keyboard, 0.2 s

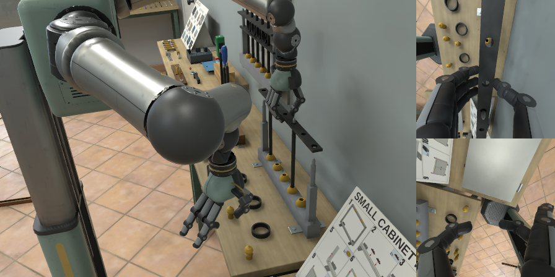R -7 620 726, 0 100 0, -84 0 -55, 44, tips 0 -32 129, 23 96 135, 0 30 131, -23 102 129. L 193 540 1117, -1 100 1, 98 0 19, 22, tips 0 21 145, 23 -19 147, 0 -19 146, -23 -19 147. Base. Camera 1618, -4 48 88, 100 8 0

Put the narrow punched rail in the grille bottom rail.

L> d1 f12 x15
